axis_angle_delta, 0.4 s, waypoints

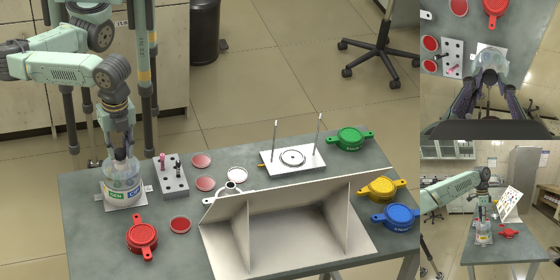R 721 155 164, 0 0 -100, 47 -88 0, 30. Camera 1940 405 1317, -74 -1 -67, -4 100 2

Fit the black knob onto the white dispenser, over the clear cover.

position: 0.0 0.0 -0.8; rotation: -0.58 -0.35 -0.74 0.3; gripper: 2.6
